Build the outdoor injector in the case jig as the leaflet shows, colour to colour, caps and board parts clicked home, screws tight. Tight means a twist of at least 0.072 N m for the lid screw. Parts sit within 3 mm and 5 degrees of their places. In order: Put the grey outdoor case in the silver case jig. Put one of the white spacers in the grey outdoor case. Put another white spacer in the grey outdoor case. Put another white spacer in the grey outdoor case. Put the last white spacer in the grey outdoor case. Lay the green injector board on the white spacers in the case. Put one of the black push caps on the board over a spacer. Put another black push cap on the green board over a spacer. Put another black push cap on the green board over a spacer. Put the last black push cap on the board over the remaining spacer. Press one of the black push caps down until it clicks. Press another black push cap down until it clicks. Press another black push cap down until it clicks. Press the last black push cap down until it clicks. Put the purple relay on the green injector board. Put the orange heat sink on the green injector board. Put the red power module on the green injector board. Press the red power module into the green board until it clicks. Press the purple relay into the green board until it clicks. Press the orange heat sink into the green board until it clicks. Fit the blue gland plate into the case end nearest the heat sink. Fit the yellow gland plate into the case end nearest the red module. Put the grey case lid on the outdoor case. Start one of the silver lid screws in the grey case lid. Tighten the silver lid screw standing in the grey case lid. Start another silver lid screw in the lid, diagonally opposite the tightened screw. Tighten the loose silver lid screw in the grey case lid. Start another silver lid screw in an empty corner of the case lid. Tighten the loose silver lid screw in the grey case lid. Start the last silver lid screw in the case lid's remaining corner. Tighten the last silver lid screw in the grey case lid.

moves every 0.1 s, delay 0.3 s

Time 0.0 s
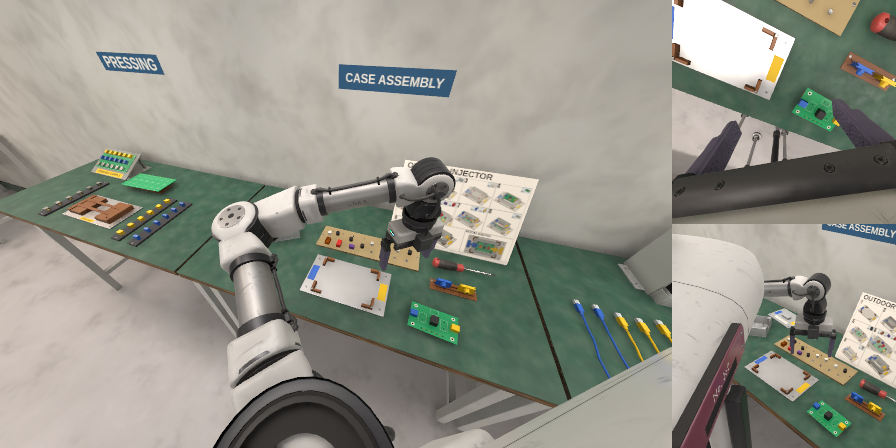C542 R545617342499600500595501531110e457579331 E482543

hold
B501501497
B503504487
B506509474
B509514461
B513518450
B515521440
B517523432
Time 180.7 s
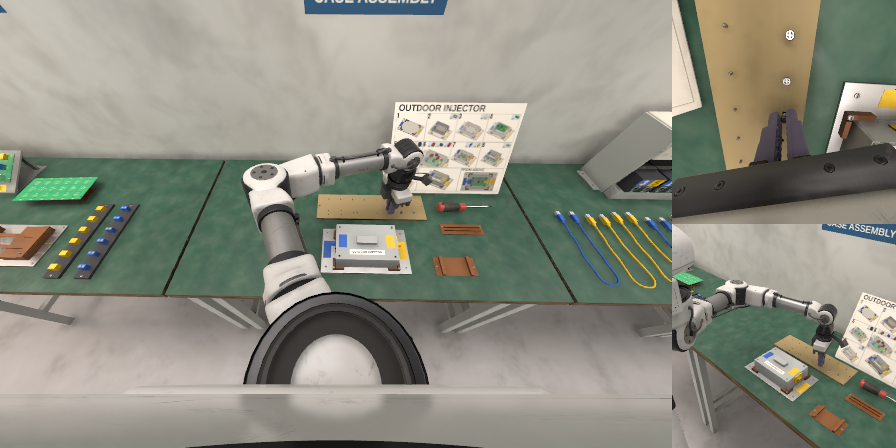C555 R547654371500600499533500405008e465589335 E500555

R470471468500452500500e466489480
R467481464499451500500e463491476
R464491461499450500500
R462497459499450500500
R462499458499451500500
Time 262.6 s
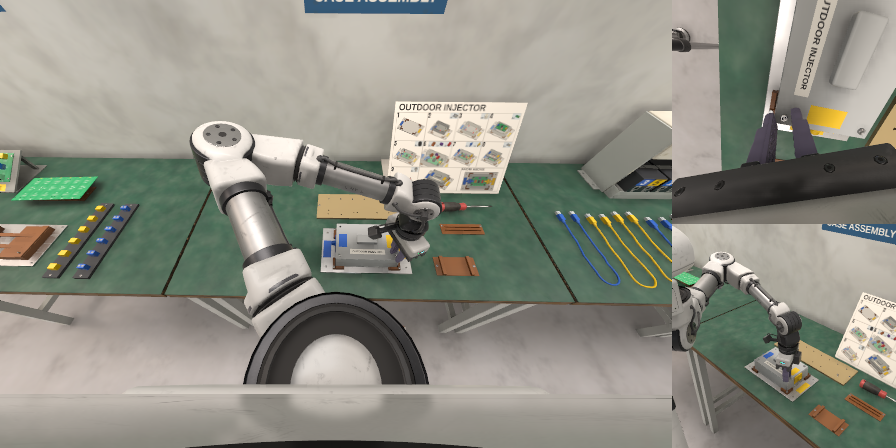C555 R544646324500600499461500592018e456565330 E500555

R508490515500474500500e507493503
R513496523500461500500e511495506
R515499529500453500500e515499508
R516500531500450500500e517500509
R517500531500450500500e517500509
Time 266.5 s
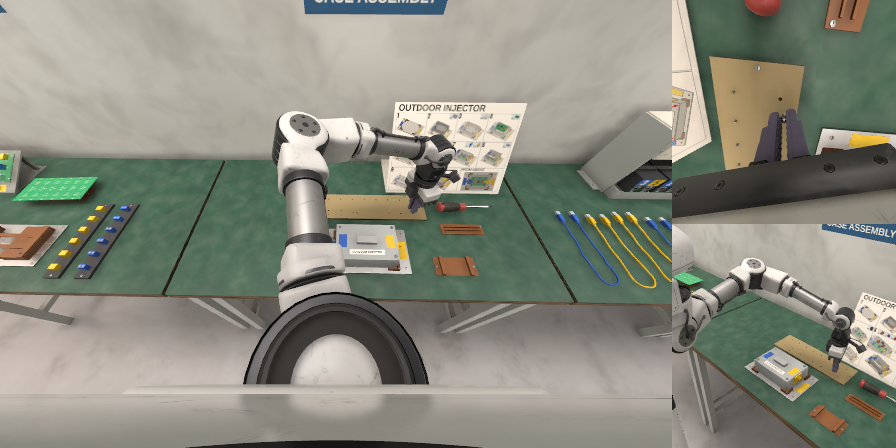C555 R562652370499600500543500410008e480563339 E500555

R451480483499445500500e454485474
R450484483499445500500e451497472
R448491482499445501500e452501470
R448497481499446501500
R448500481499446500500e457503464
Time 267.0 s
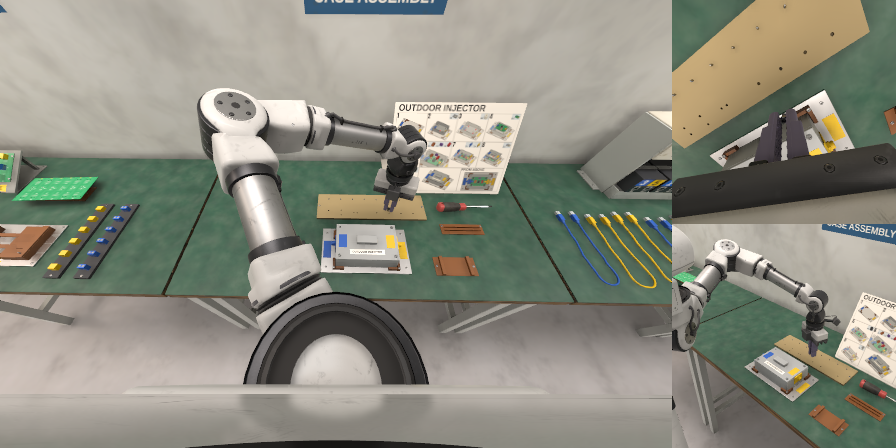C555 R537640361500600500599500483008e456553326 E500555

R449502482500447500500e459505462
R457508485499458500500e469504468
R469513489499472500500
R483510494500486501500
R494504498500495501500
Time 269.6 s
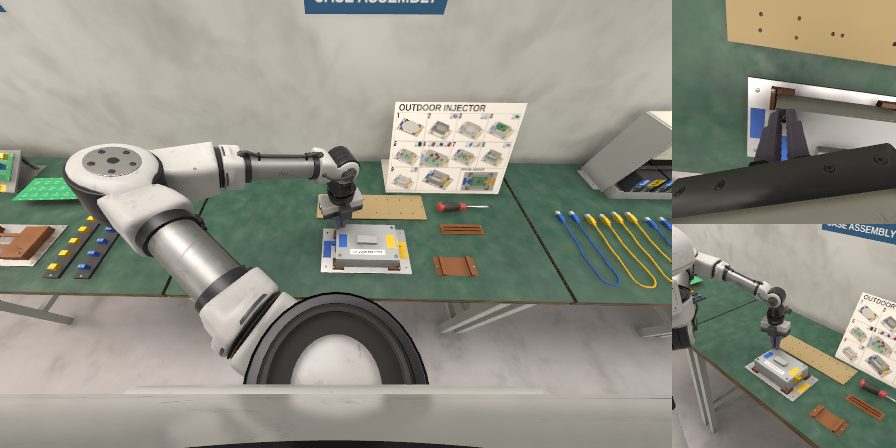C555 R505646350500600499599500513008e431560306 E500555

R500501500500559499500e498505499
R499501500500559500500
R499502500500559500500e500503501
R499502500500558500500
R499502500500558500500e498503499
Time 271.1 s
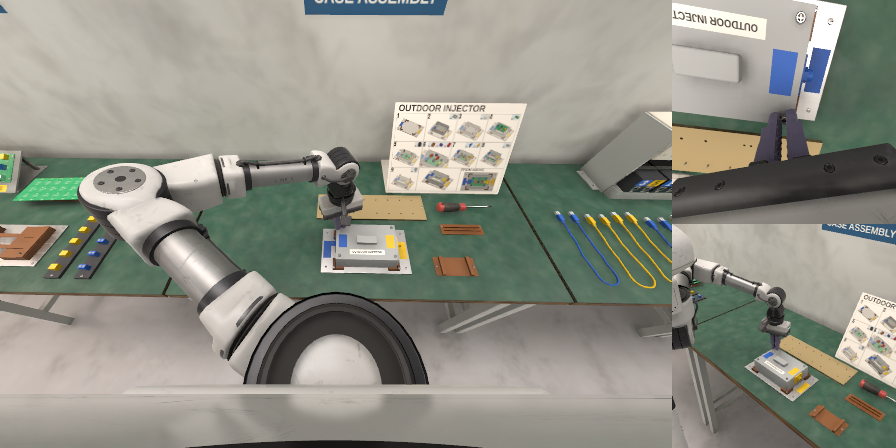C555 R505647350500600499401499486008e430565306 E500555

Re499500499
R500502501500485500500
R500502501500458501500e501497501
R500501500500444500500
R500500500500441500500e501497500
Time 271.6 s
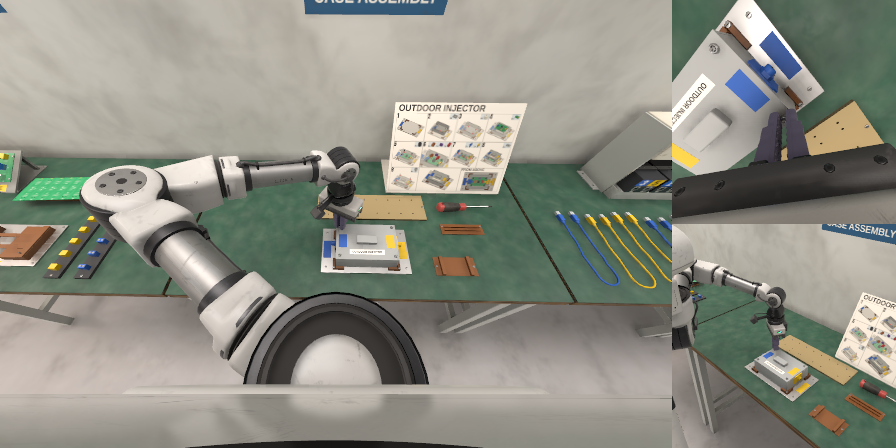C555 R505647350499600499410500543014e429566306 E500555

R500500500500441500500
R500500500500441501500e502494501
R500500500500441501500
R500500500500441501500
R500500500500441500500e501496500
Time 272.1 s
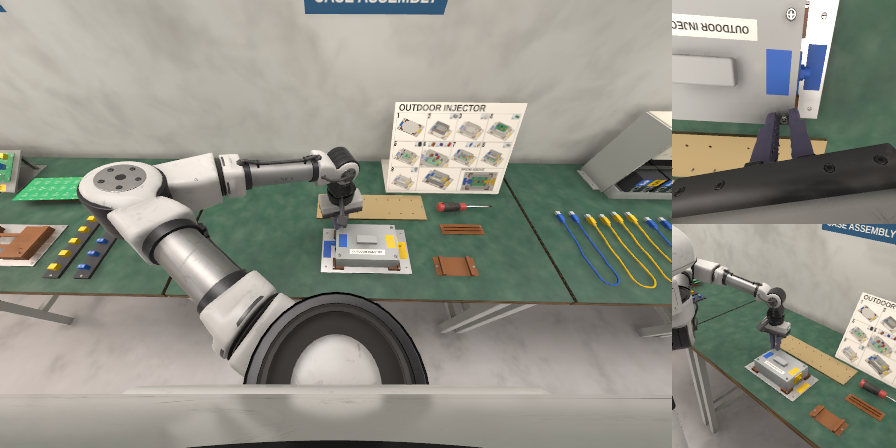C555 R505647350500600499416499446014e430565306 E500555

R500500500500441500500
R500500500500441501500
R500500500500441501500e500497500
R500500500500441500500
R500500500500441500500e500494499
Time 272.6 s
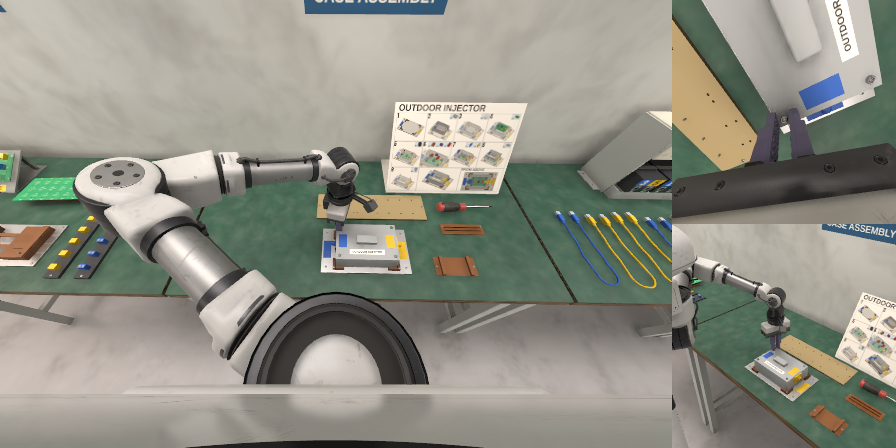C555 R505647350500600499505499400014e430564306 E500555

R500500500500441500500
R500499500500441501500e501493500
R500500500500441501500
R500500500500441500500e503494501
R500500500500441500500
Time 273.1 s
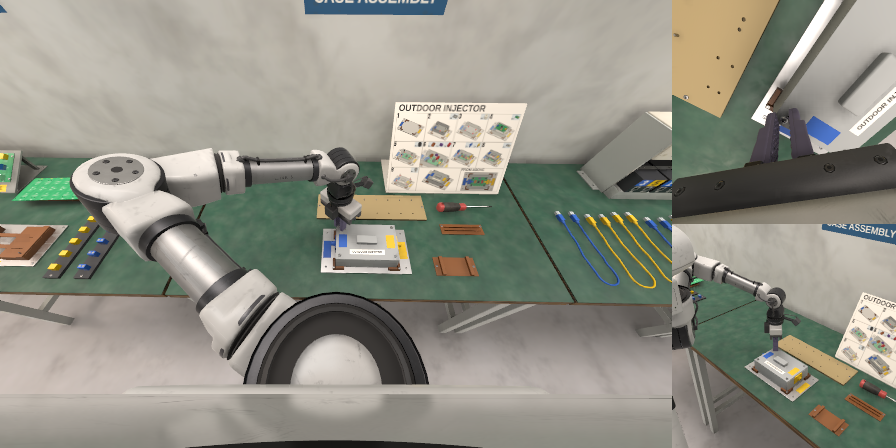C555 R505647350500600499584500446014e431561306 E500555

R500500500500441500500e502493500
R500500500500441500500
R500500500500441500500e503494501
R501500500500441500500
R501500500500444500494e503493501
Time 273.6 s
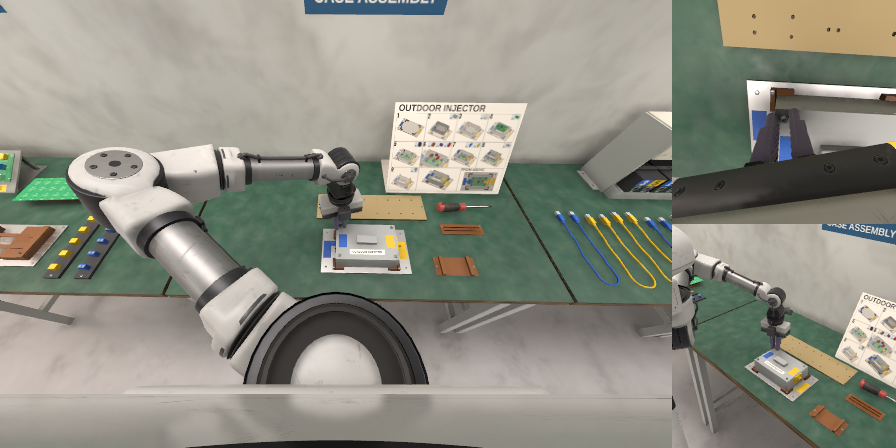C555 R504647350500600499589501546014e432558306 E500555

R500500500500460500500
hold
R500500500500515500500
R500500500500542500500e499504500
R500500500500556500497
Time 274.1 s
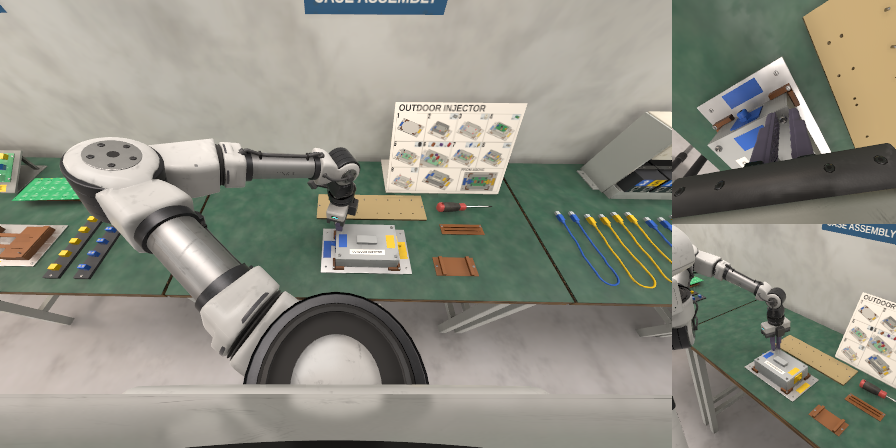C555 R505647350500600499522501597014e432556307 E500555

R500500500500559500500e497505499
R500500500500559500500
R500500500500559500500e499504500
R500500500500559499500
R500500500500559499500e500504500
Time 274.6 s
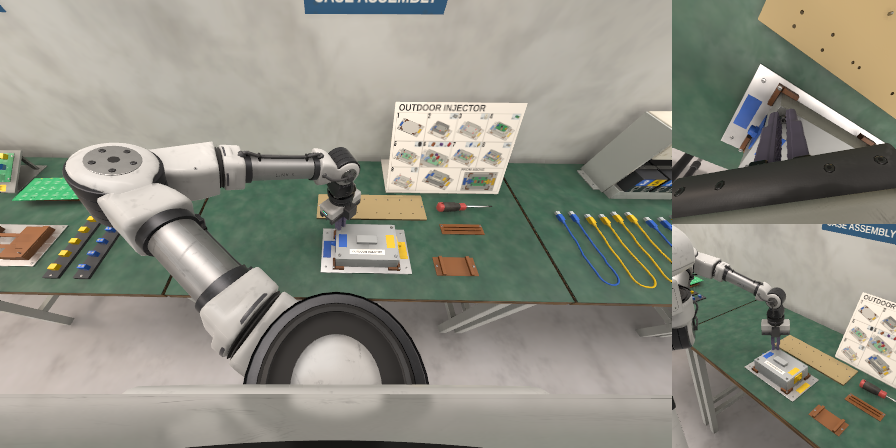C555 R505647350499600499590501544008e431559307 E500555

R500500500500559500500
R500500500500559500500e500504501
R500500500500559500500
R500500500500559499500e500502500
R500500500500559499500
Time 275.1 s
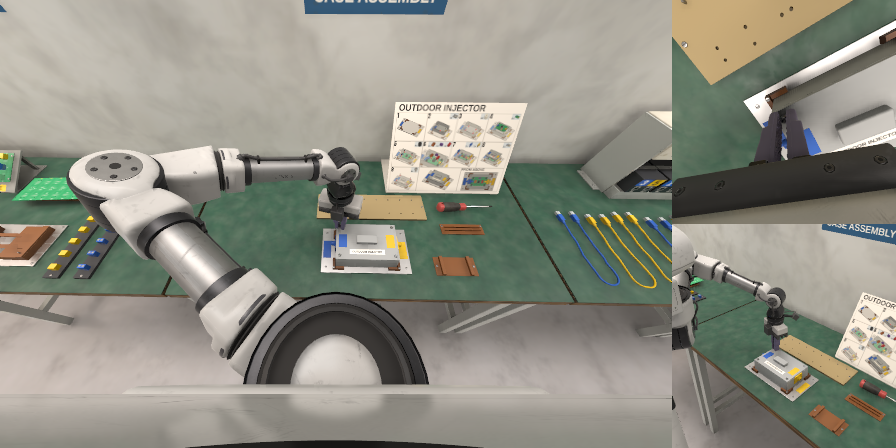C555 R505647350499600499588500453008e431561306 E500555

R500500500500559500500
R500500500500559500500e499504500
R500500500500559500500
R500500500500559499500e500503500
R500500500500559499500
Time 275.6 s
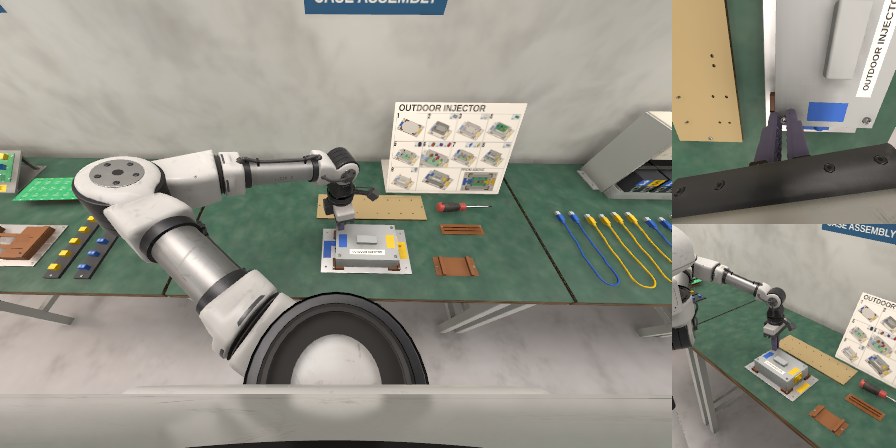C555 R505647350499600499503499400008e430564306 E500555

R500500500500559499500e500502500
R500500500500559500500
R500500500500559500500e501501501
R500500500500559499500
R500500500500559499500e499501499
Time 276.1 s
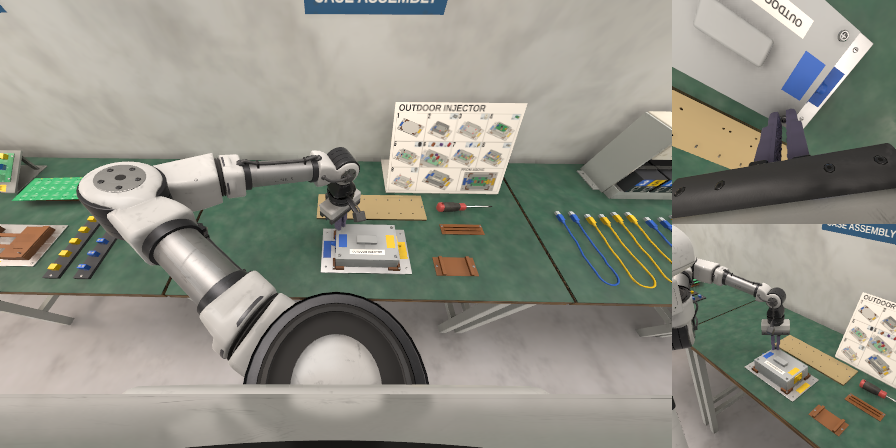C555 R505647350500600499415499447008e430565306 E500555

R500500500500556500506
R500500500500540500500
R500500500500521500500
R500500500500508500500
hold
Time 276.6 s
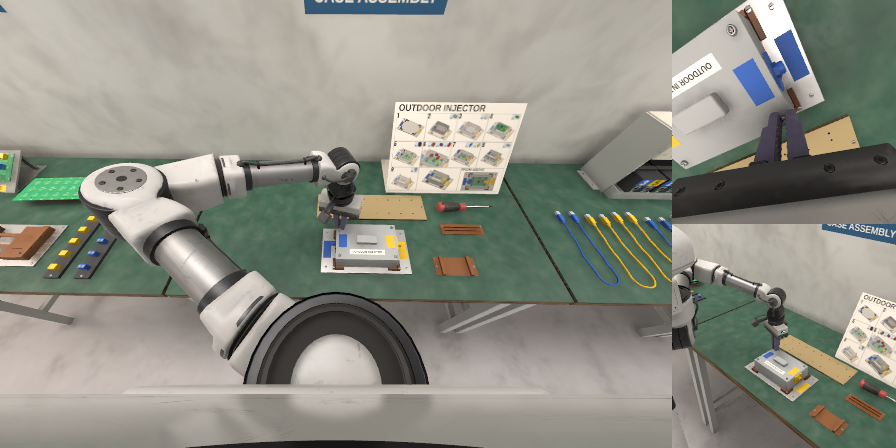C555 R505647350499600499410500544008e429566306 E500555

hold
hold
hold
R500500500500477500500e499498499
R500500500500453500500e501496500
R500499500500442500500
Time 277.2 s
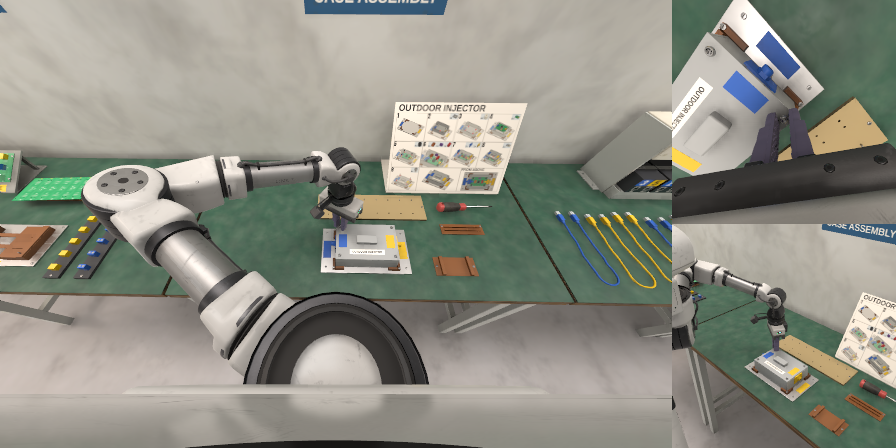C555 R505647350499600499415500552014e429567306 E500555

R500499500500441500500e501497500
R500500500500441500500
R500500500500441501500e500495500
R500500500500441501500
R500500500500441501500e500496500
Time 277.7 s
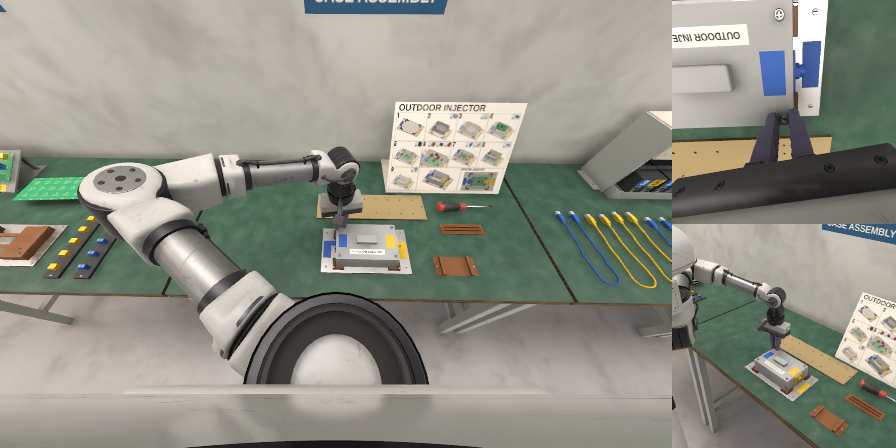C555 R505647350500600499407499464014e430565306 E500555

R500501500500441500500e501496500
R500500500500441500500
R500500500500441500500e501496500
R500500500500441500500
R500500500500441501500e502495501
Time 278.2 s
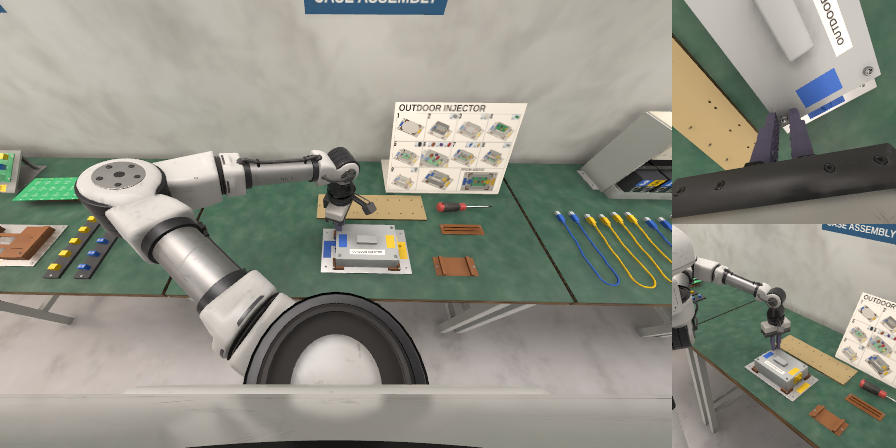C555 R505647350500600499485499401014e430564306 E500555

R500500500500441501500
R500499500500441500500e503495501
R500499500500441500500
R500500500500441500500e503493501
R500501500500441500500
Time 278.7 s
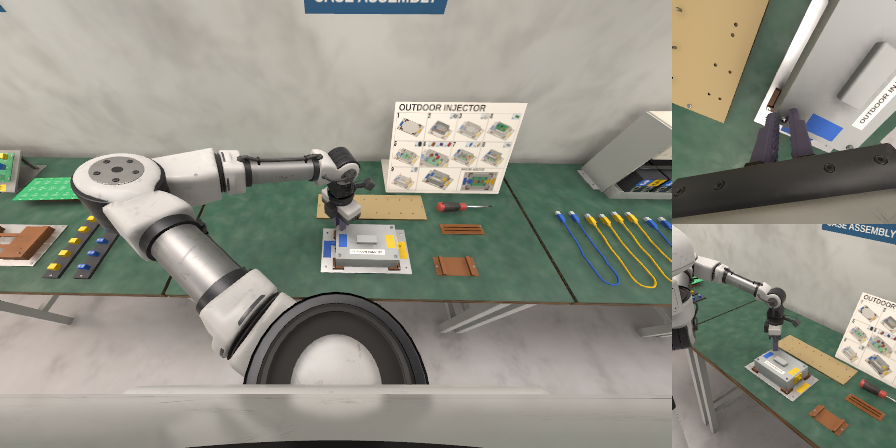C555 R505647350500600499578500437014e430562306 E500555

R500500500500441500500
R500500500500441500500e502496501
R500500500500442501500
R500500500500442501500e502494501
R500500500500441500500e502494500
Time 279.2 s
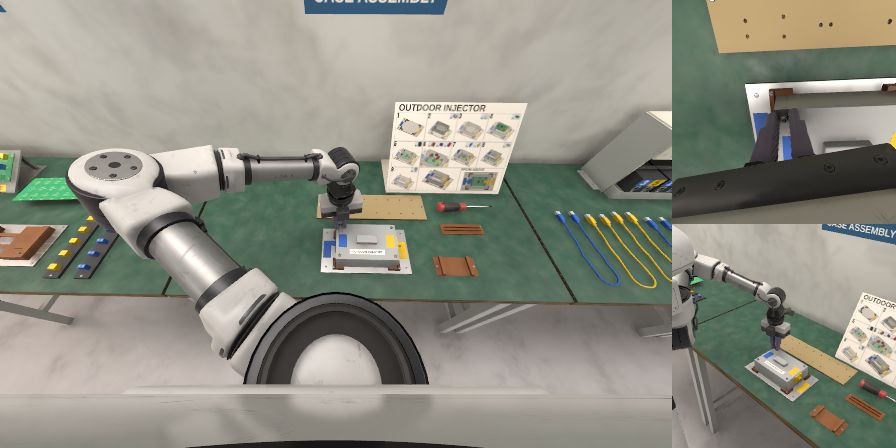C555 R505647350500600499593500536014e431560306 E500555

R500500500500444500494
R500499500500460500500
hold
R500500500500515500500e500500500
R500500500500542499500e499501499
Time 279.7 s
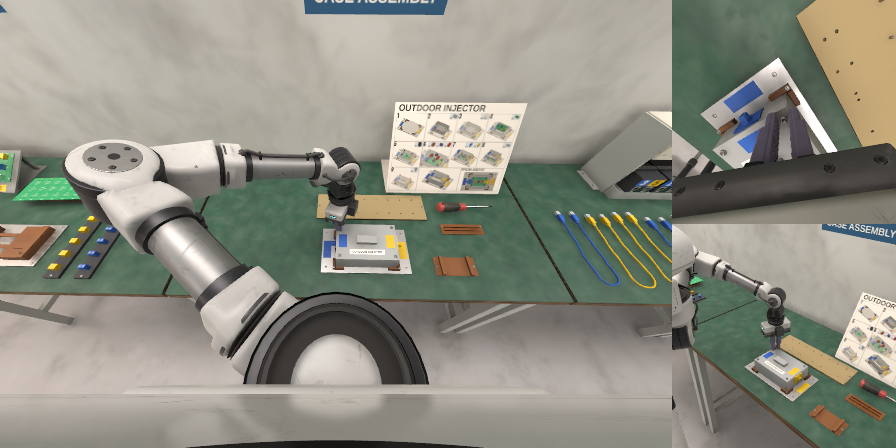C555 R505647350499600499525501597014e432557307 E500555

R500500500500556499497
R500500500500559500500e498506500
R500500500500559500500
R500500500500559500500e499504500
R500500500500559499500
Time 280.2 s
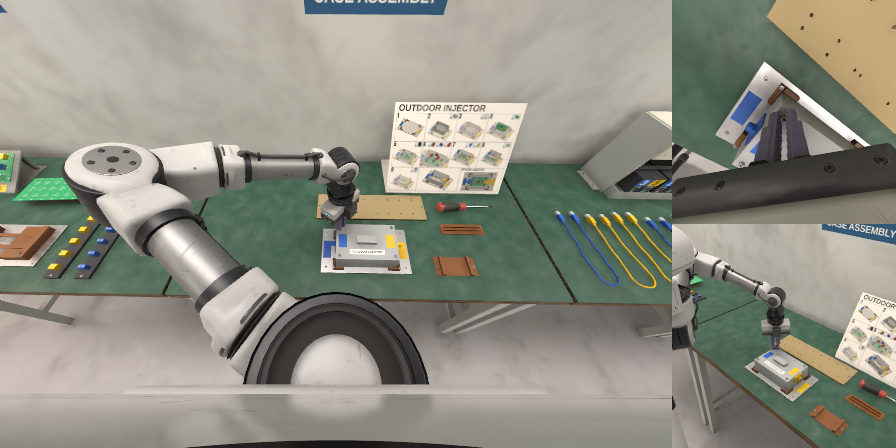C555 R505647350500600499579501561008e432559307 E500555

R500500500500559500500e499503500
R500500500500559500500
R500500500500559500500e499503500
R500500500500559499500
R500500500500559499500e499503499
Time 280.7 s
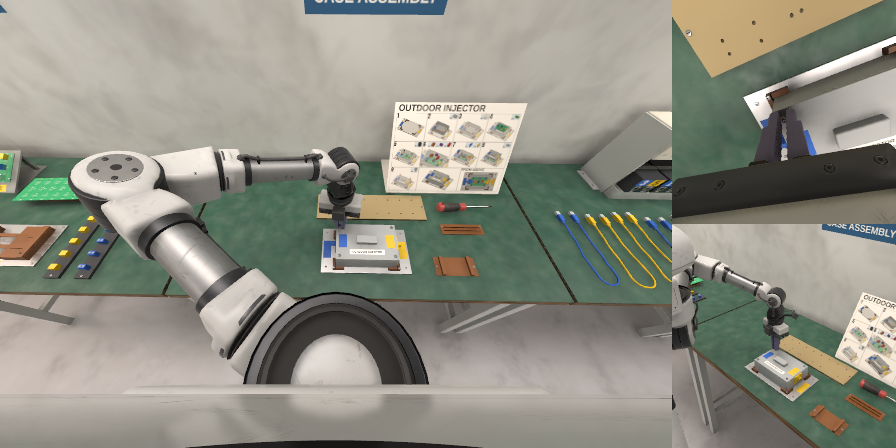C555 R505647350499600499593500462008e431561306 E500555

R500500500500559500500
R500500500500559500500e499503500
R500500500500559500500e499503500
R500500500500559499500
R500500500500559499500e499502499
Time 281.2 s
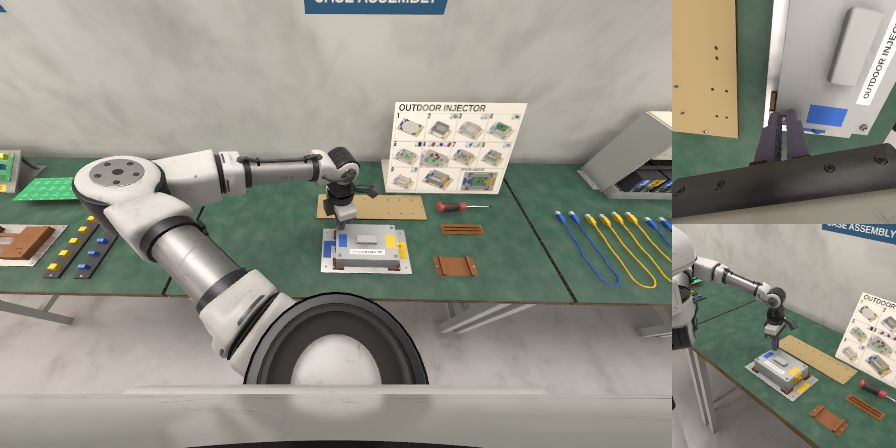C555 R505647350499600499514499401008e430563306 E500555

R500500500500559500500
R500500500500559500500e501500501
R500500500500559500500
R500500500500559499500e500503500
R500500500500559499500
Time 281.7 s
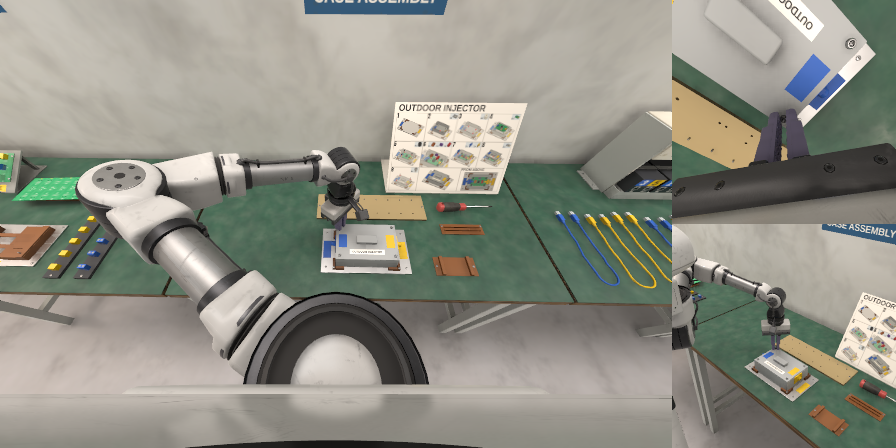C555 R505647350499600499421499439008e430565306 E500555

R500500500500558499500e499502499
R500500500500555500506
R500500500500540500500
hold
R500500500500485500500e500498500
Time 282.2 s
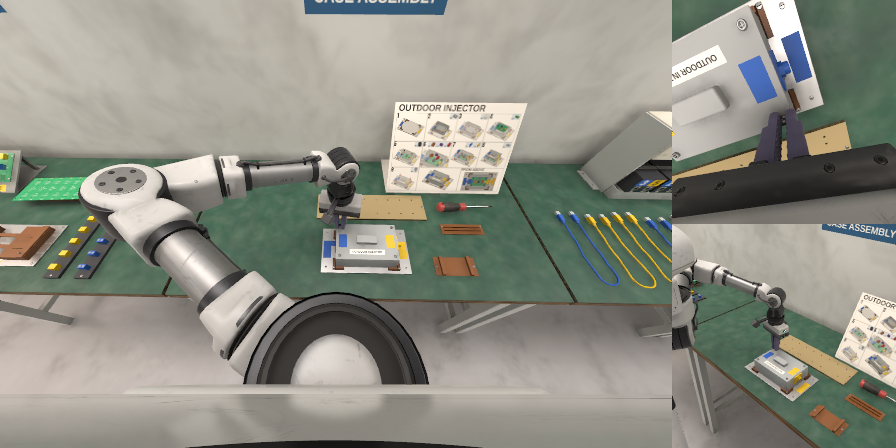C555 R505647350499600499407500536008e429566306 E500555

R500500500500458500500
R500500500500444500500e501496500
R500500500500441500500
R500500500500441501500e500497500
R500500500500441501500e500496500
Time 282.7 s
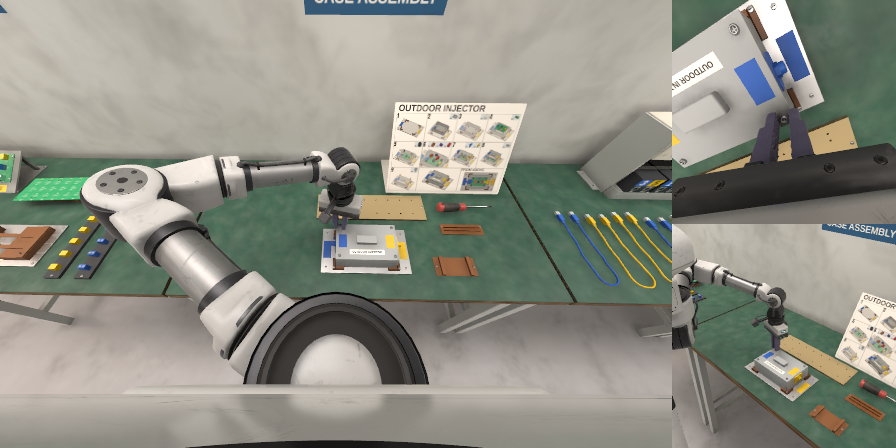C555 R505647350500600499400499494014e429566306 E500555

R500500500500441500500
R500500500500441500500e501496500
R500500500500441500500
R500500500500441501500e502495501
R500500500500441501500
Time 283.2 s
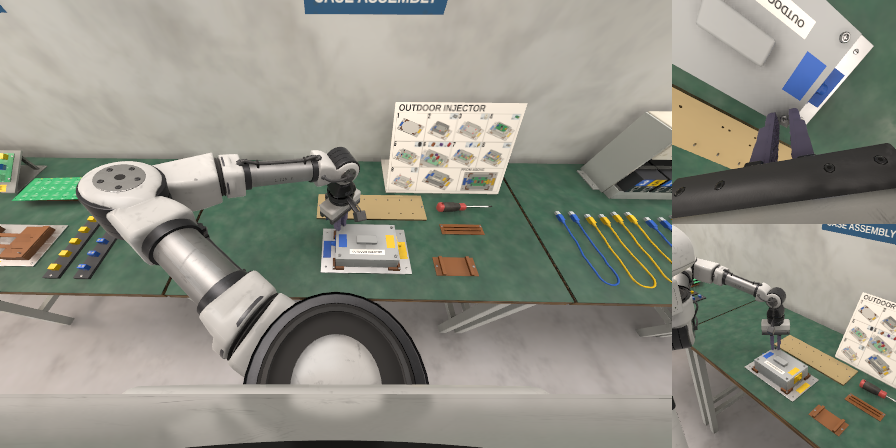C555 R505647350500600499446499416014e430565306 E500555

R500500500500441500500e501495500
R500500500500441500500
R500500500500441500500e501495500
R500500500500441501500
R500500500500441501500e502495501
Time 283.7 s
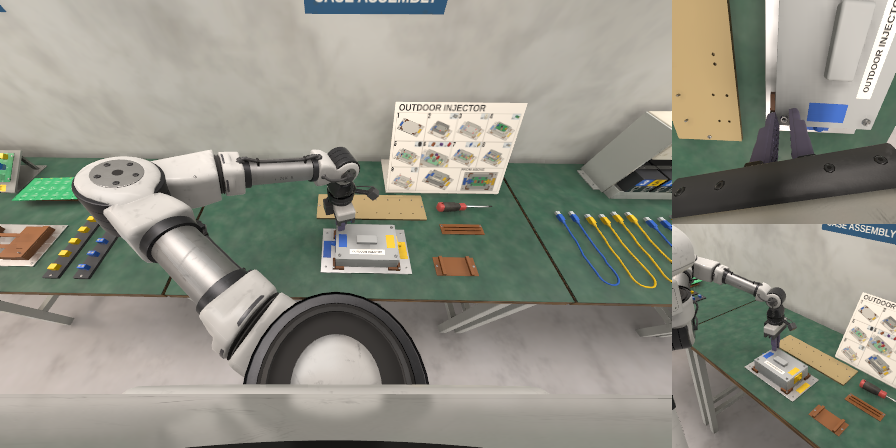C555 R505647350500600499546499411014e430563306 E500555

R500500500500441500500
R500500500500441500500e501495500
R500500500500441500500
R501500500500441500500e503493501
R500500500500441500500
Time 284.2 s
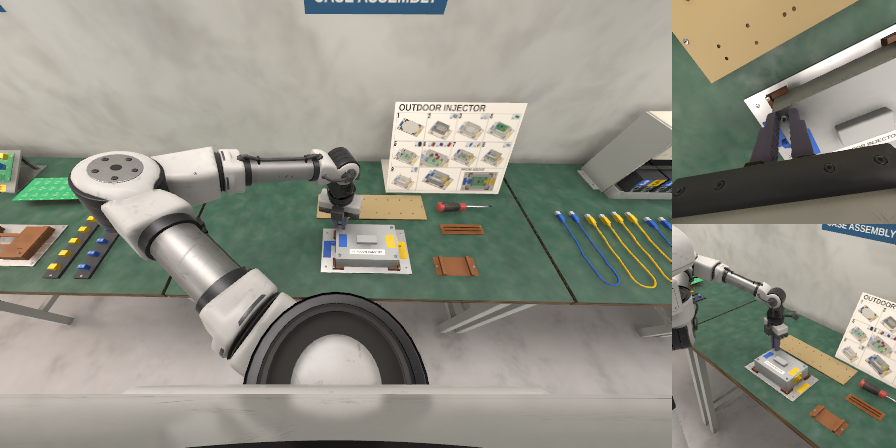C555 R505647350500600499600500495014e431561306 E500555

R500500500500442500500e503493501
R500500500500441500500
R500500500500444500494e503494501
R500500500500460500500
R500499500500479500500
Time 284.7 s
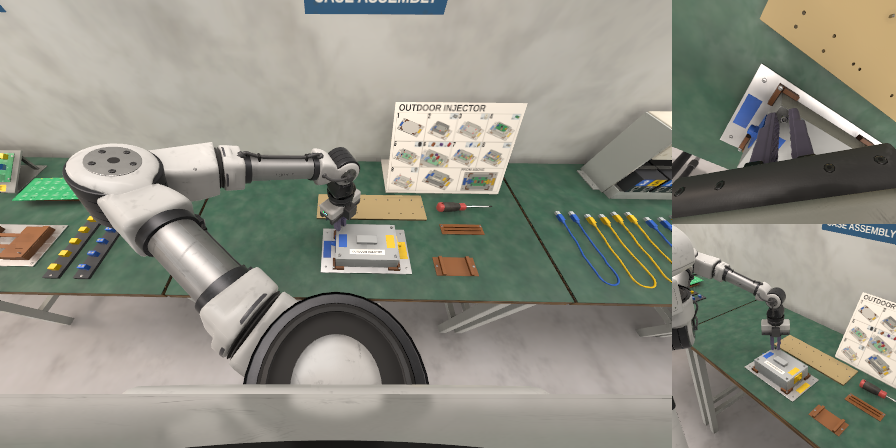C555 R505647350500600499554501584014e432558307 E500555

R500500500500492500500
R500500500500498500497
hold
hold
hold
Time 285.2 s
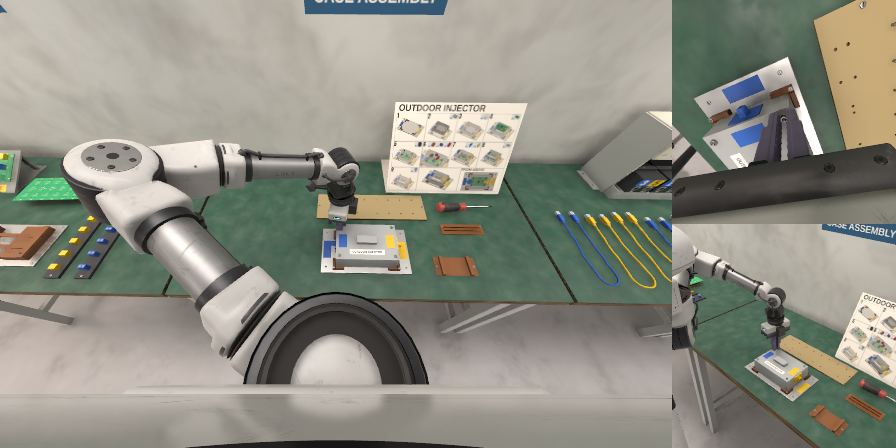C555 R505647350500600499518501598008e432557307 E500555

hold
R500500500500523500500
R500500500500546500500e499503500
R500500500500558500500
R500500500500559500500e499504500
R500500500500559500500
R500500500500559499500e498505499
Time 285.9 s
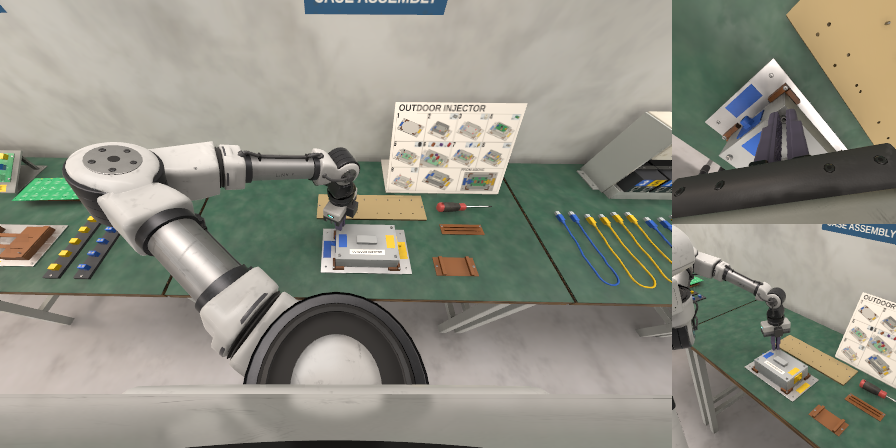C555 R505647350499600499572501569008e432558307 E500555

R500500500500559499500
R500500500500559500500e499503500
R500500500500559500500
R500500500500559500500e499503500
R500500500500559500500
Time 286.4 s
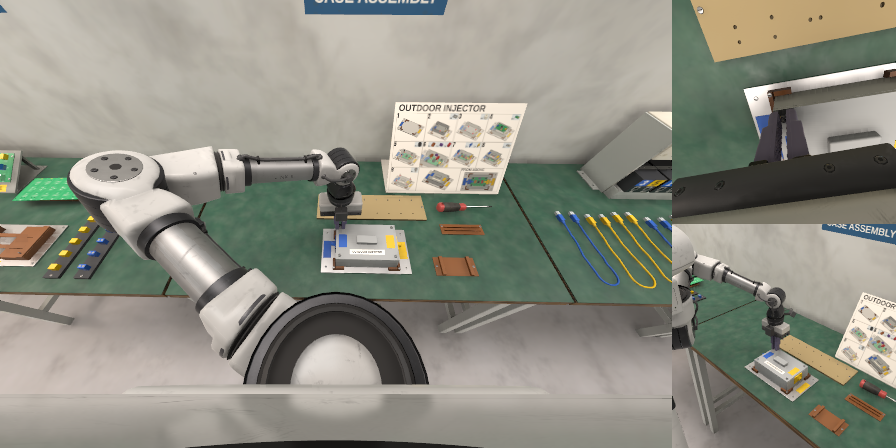C555 R505647350500600499596500472008e431561306 E500555

R500500500500559500500e499503500
R500500500500559499500
R500499500500559499500e499502499
R500499500500559500500
R500500500500559500500e501501501
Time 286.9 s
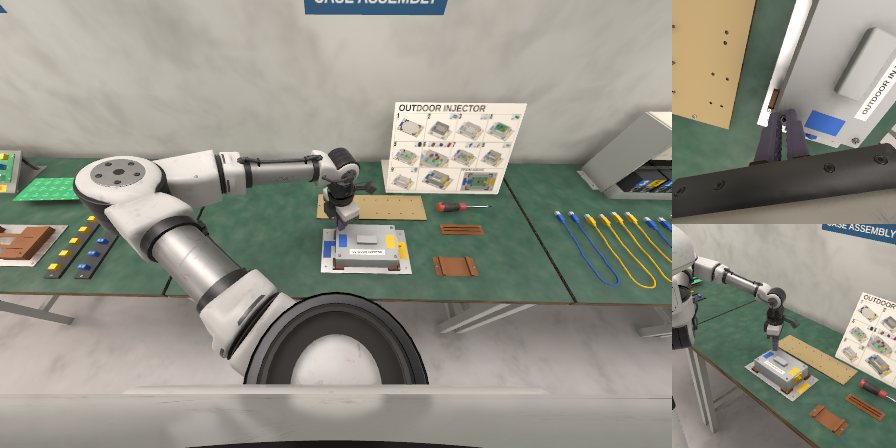C555 R505648350500600499524499403008e430563306 E500555

R500500500500559500500
R500499500500559499500e499503499
R500499500500559499500
R500499500500559500500e501501501
R500500500500559500500
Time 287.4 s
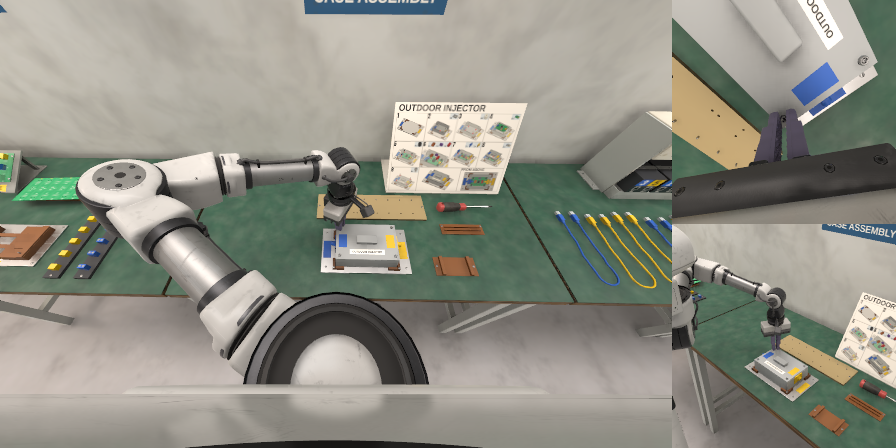C555 R505647350500600499428499431008e430565306 E500555

R500500500500559499500e499501499
R500499500500559499500
R500499500500556500506e501501501
R500500500500540500500
hold
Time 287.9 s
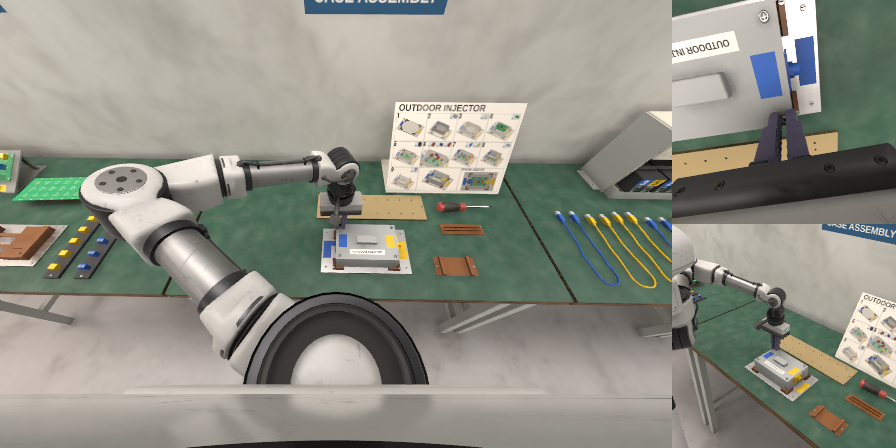C555 R505647350500600499402500518008e429566306 E500555

R500499500500485500500
R500500500500458500500e502497501
R500500500500443500500
R500500500500441500500e501496500
R500500500500441500500
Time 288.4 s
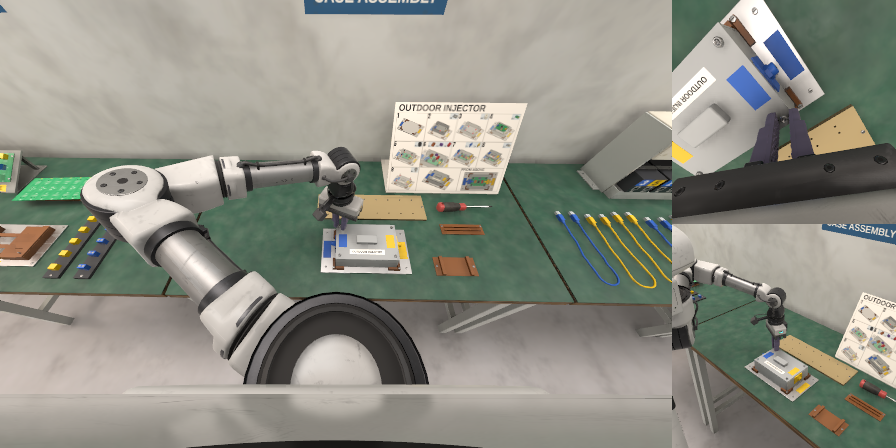C555 R505647350499600499403500526014e429566306 E500555

R500500500500441501500e500496500
R500500500500441501500
R500500500500441501500e502494501
R500500500500441500500
R500500500500441500500e501496500
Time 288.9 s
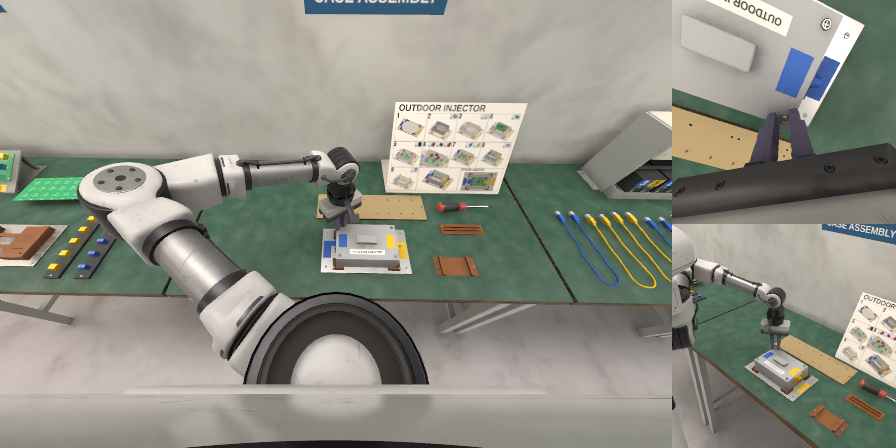C555 R505647350499600499430499429014e430565306 E500555

R500500500500441500500
R500500500500441501500e501496501
R500500500500441500500
R500500500500441500500e503495501
R500500500500441500500
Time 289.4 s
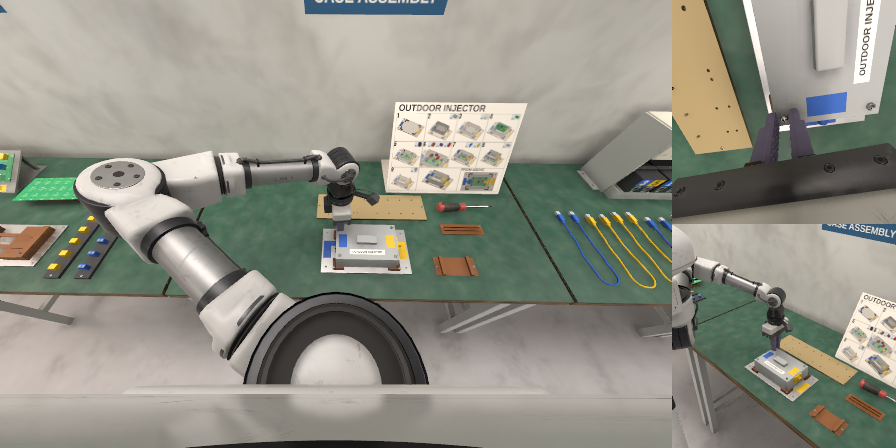C555 R505647350499600499536499407014e430564306 E500555

R500499500500441501500e502494501
R500499500500441500500
R500500500500441500500e503493501
R500501500500441500500
R500500500500441500500
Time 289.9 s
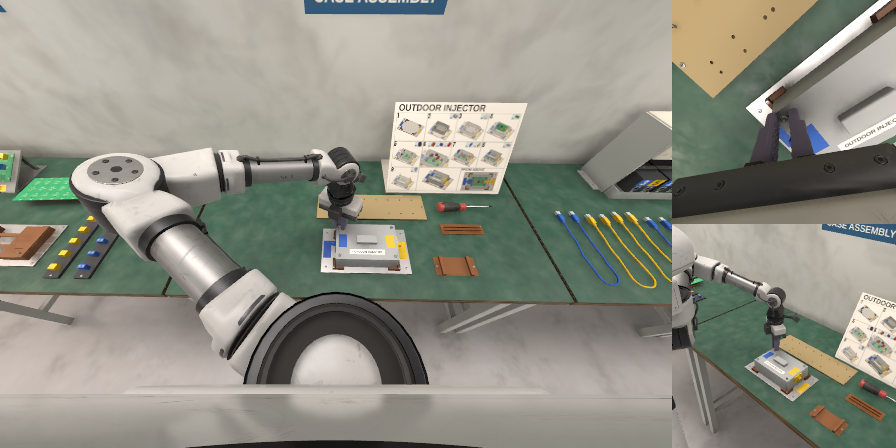C555 R505647350500600499599500485014e431561306 E500555

R500500500500441500500e503494501
R500500500500441500500
R500500500500441501500
R501500500499445500494e502495501
R500500500500461500500
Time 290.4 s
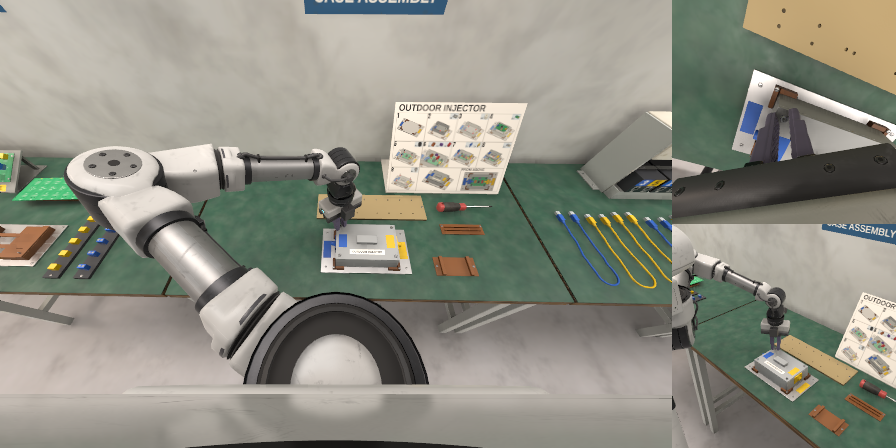C555 R504647350499600499563501578014e432558307 E500555

R500500500500482500500
R500500500500515500500
R500500500500542500497e497505499
R500500500500556499500
R500500500500559499500e498504499
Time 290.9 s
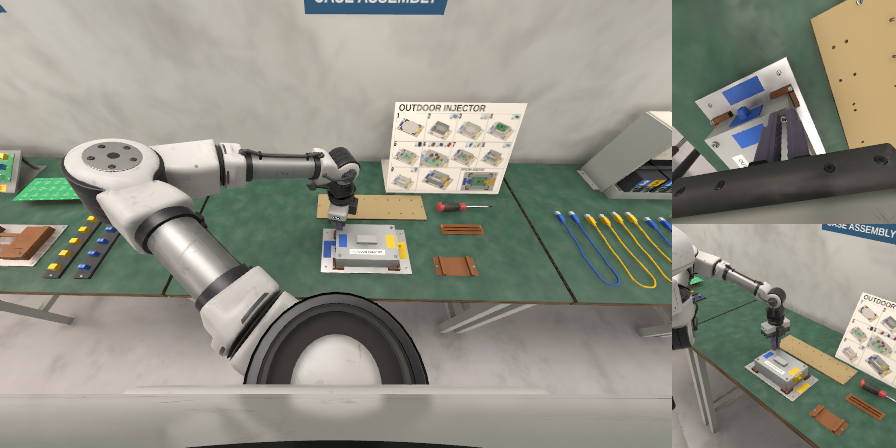C555 R505647350499600499538501592008e432557307 E500555

R500500500500559499500
R500500500500559500500e499503500
R500500500500559500500
R500500500500559500500e499503500
R500500500500559499500
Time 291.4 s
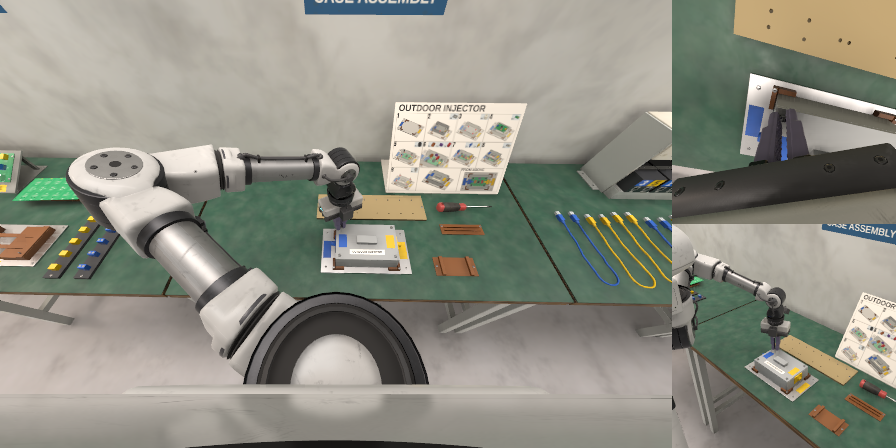C555 R505647350500600499599501514008e431560306 E500555

R500500500500559499500e500503500
R500500500500559499500
R500500500500559500500e499503500
R500500500500559500500
R500500500500559499500e500501500
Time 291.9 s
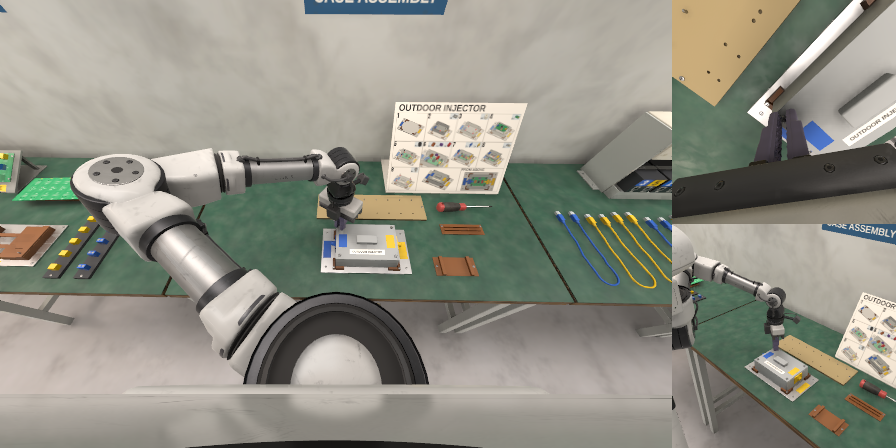C555 R505647350500600499569499428008e430562306 E500555

R500500500500559499500
R500500500500559499500
R500500500500559500500e499503500
R500500500500559500500
R500500500500559499500e500501500
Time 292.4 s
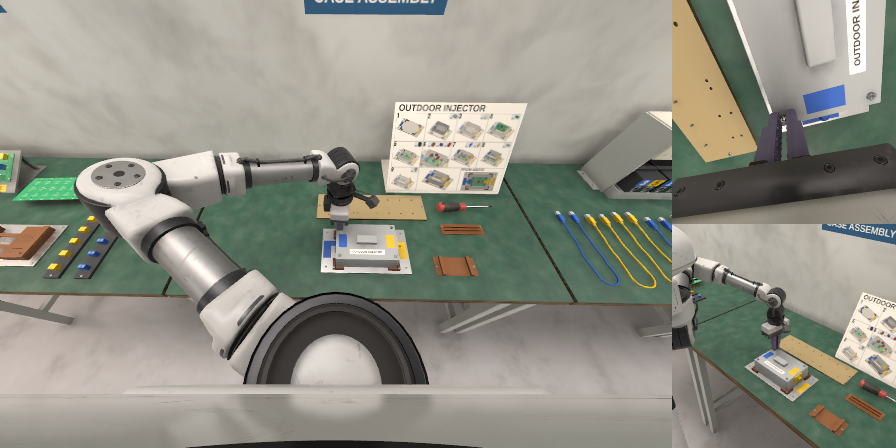C555 R505647350500600498472498404008e430565306 E500555

R500500500500559499500
R500500500500559499500e499501499
R500500500500559500500
R500500500500559500500e501501501
R500500500500556499506
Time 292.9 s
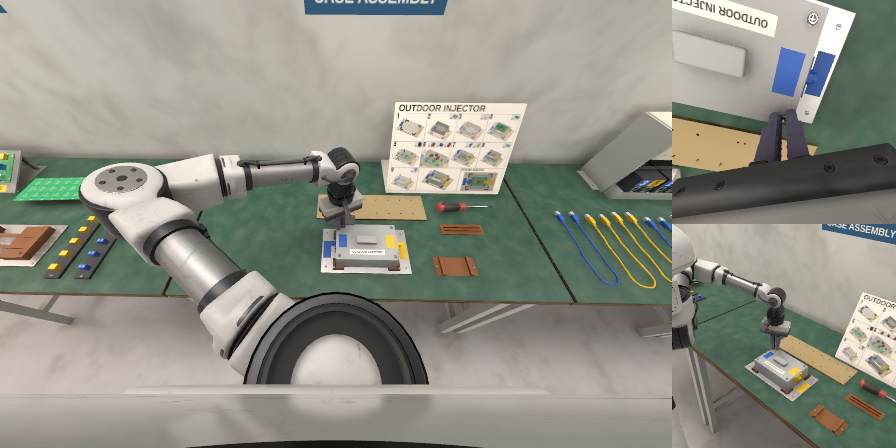C555 R505647350499600498403499476008e430566306 E500555

R500500500500540499500
R500499500500521499500
R500499500500508500500
R500500500
hold
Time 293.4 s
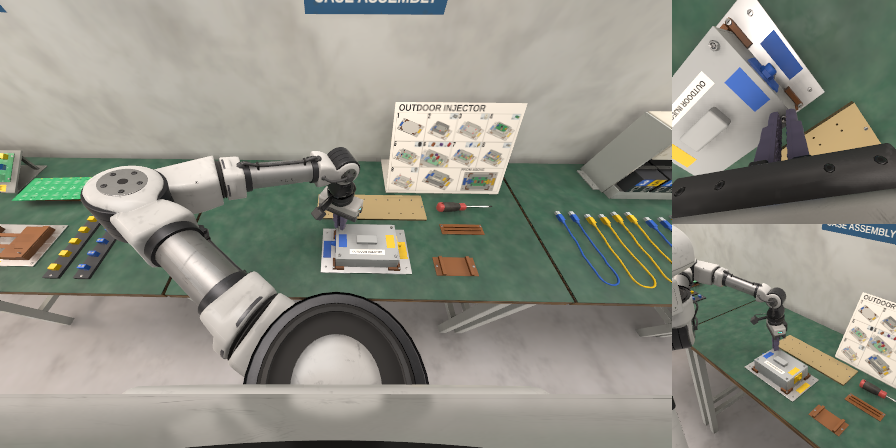C555 R505647350500600499415500553014e429567306 E500555

hold
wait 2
R500500500500477500500e502496501
R500500500500453500500
R500500500500442500500e501496500
R500500500500441500500
